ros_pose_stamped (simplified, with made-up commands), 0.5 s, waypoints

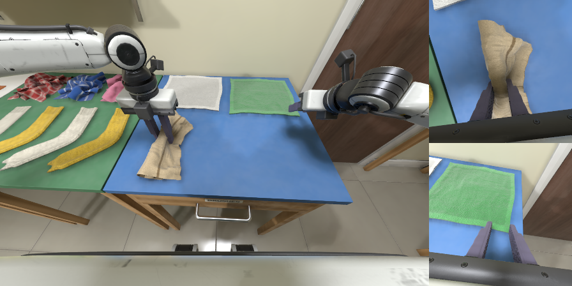R 561 -298 853, 70 -3 -71, -5 -100 0, 39. L 449 160 821, 0 -1 -100, -6 -100 1, 27. Base. Head 0 52. Camera 145 -1 1182, 62 0 -78, 0 -100 0
right_pose: {position: {x: 0.5612, y: -0.2975, z: 0.8528}, orientation: {x: 0.924, y: -0.020, z: 0.381, w: 0.010}}
right_gripper: {position: 0.0390}
left_pose: {position: {x: 0.4492, y: 0.1599, z: 0.8205}, orientation: {x: 1.000, y: -0.030, z: 0.000, w: 0.006}}
left_gripper: {position: 0.0266}
base: {forward: 0.0000, left: 0.0000, turn_left: 0.000}
head: {pan: 0.001, tilt: 0.901}

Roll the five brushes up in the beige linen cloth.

right_pose: {position: {x: 0.5611, y: -0.2970, z: 0.8533}, orientation: {x: 0.924, y: -0.020, z: 0.381, w: 0.011}}
left_pose: {position: {x: 0.4497, y: 0.1627, z: 0.8249}, orientation: {x: 1.000, y: -0.030, z: 0.000, w: 0.000}}
left_gripper: {position: 0.0186}
base: {forward: 0.0000, left: 0.0001, turn_left: 0.000}
head: {pan: 0.004, tilt: 0.901}
